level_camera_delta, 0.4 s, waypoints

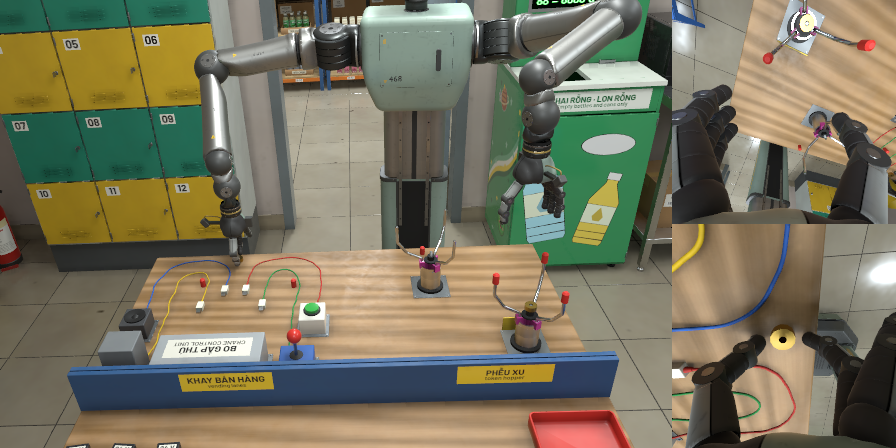R -349 972 1486, 0 100 0, 0 0 100, 39, tips 0 -29 145, 23 100 131, 0 27 147, -23 102 130. L 407 692 1183, 0 100 -1, -95 0 -30, 105, tips 0 63 145, 23 -61 147, 0 -60 147, -23 -61 147. Base. Camera 996, -3 51 86, 100 5 0

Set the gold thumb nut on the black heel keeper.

R500505501500500500484t500508500i500502498m500491500r500501499 L500500500500500500473t500489500i500517500m500518500r500518500 B500500500
